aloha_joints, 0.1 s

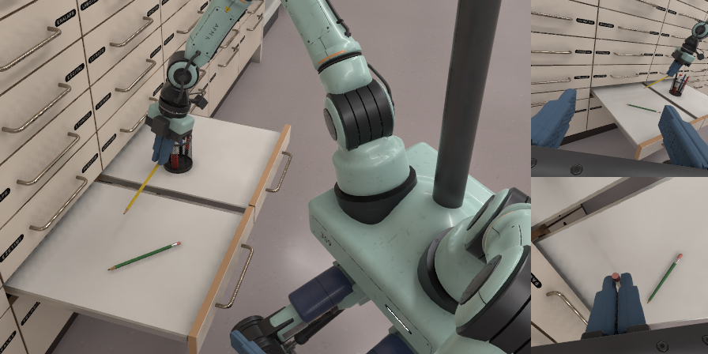R joints 105 27 59 116 140 -18 122, 175 -524 576, 26 -6 -96, -50 85 -18, 6. L joints 19 37 2 112 74 74 16, 336 76 683, 20 -98 -7, -98 -20 -1, 94. Torso joints 106. Camera 506 441 1306, -43 -67 -61, -86 50 7
[0.340, 0.639, 0.028, 1.953, 1.289, 1.293, 0.275, 1.00, 1.838, 0.469, 1.022, 2.018, 2.438, -0.314, 2.130, 0.07, 0.106]

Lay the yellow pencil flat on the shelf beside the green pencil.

[0.340, 0.639, 0.028, 1.952, 1.289, 1.293, 0.276, 1.00, 1.766, 0.579, 0.916, 2.063, 2.436, -0.112, 2.209, 0.04, 0.106]
